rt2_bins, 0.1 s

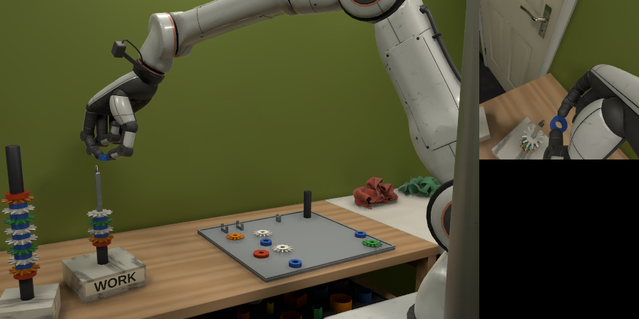R 617 420 264, -14 17 -98, 87 49 -4, 13, tips 25 41 155, 25 87 157, 9 63 94, -14 60 83, -30 58 75. Base. Camera -384 588 448, 89 -42 -19, -43 -90 -1

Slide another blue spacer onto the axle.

0 126 131 128 127 128 128 255 128 128 128 128 128 128 128 128 128 128 128 128 128 128 128 128 128 128
